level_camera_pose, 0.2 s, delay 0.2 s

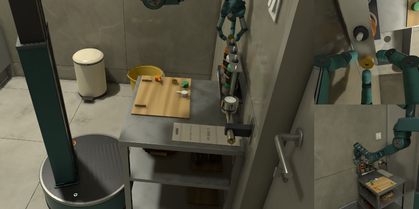R 311 540 1192, 9 100 2, -67 4 74, 39, tips 0 -28 153, 25 14 152, -24 14 153. Base. Camera 773, 1 60 80, 100 -1 0
R578635548509600502433504574039t500500500i500500500m500500500 B500500500

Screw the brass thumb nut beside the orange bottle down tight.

R578635548509600502433504574029t500503500i495497500m506496500
